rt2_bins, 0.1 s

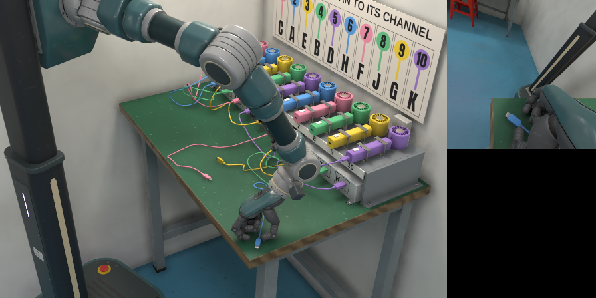R 117 -569 -1, -13 -16 -98, -62 78 -5, 13, tips 18 28 106, 17 69 108, 6 43 74, -10 40 65, -21 39 59. Base. Camera -665 -1125 892, 64 54 -55, 65 -76 0

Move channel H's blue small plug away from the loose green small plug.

0 131 131 138 127 128 133 224 128 128 128 128 127 127 128 128 128 128 128 129 128 128 128 128 128 128
